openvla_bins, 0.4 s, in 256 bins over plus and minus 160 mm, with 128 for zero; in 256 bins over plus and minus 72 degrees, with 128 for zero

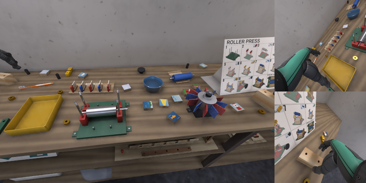R 685 -5 532, -1 74 67, 96 -19 22, 67, tips 15 6 125, 24 88 126, 6 87 126, -10 40 66, -21 40 59. L -459 -56 367, -2 75 67, -32 63 -71, 96, tips 15 12 123, 23 -106 124, 6 -106 125, -10 -40 66, -21 -39 60. Base. Head -7 36. Camera 451, 1 -74 -67

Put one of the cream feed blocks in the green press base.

127 146 152 128 128 128 177 128 128 128 128 128 128 128 128 128 128 128 128 128 128 128 128 128 128 128 128 128 255 128 128 128 128 128 128 128 128 128 128 128 128 128 128 128 128 128 128 128 128
